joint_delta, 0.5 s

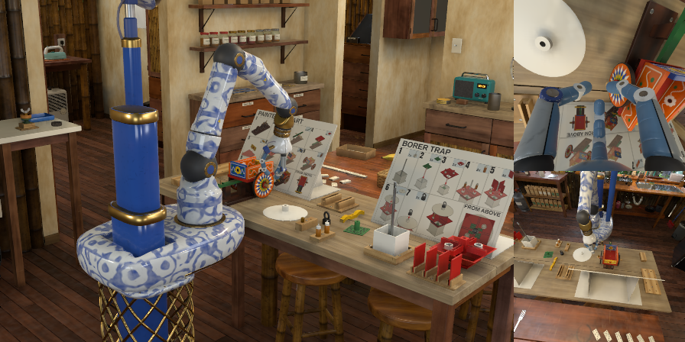R joints -3 16 -1 114 16 51 -82, 455 66 116, -1 21 -98, 29 94 20, 27, tips 0 -22 146, 18 10 146, -19 11 146. Torso joints 492. Base. Camera -1076 -1417 751, 67 69 -28, 72 -70 1

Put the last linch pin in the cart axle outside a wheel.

R463460406558438486891499t500500500i500500500m500500500 B500500500
